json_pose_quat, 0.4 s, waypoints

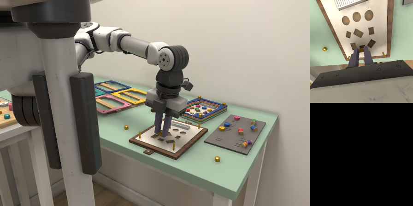R 430 -240 42, 5 13 -99, -35 -93 -14, 16. Base. Camera -205 -377 371, 91 23 -35, 25 -97 1
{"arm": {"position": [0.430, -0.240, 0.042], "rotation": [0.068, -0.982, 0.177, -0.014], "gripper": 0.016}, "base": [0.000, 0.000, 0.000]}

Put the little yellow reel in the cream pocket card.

{"arm": {"position": [0.429, -0.240, 0.031], "gripper": 0.009}}
